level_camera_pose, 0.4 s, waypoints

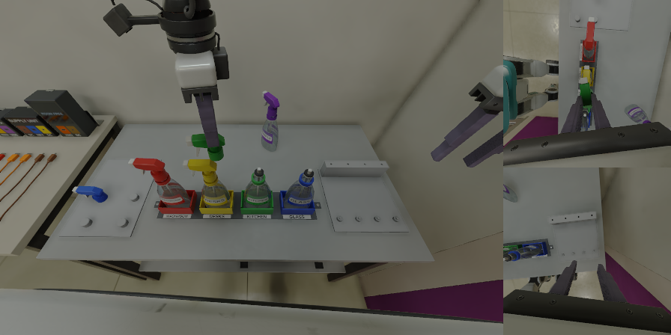R 423 287 253, 0 100 0, 97 0 -26, 50. L -82 262 289, -1 100 -1, -21 0 98, 21. Base. Head 3 52. Camera 1324, 0 79 62, 100 0 0
R606572313500600500597500474050 L479566322499600499479500598021 B500500500 E500500

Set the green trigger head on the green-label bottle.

L502571321500600500474500597000 E499500
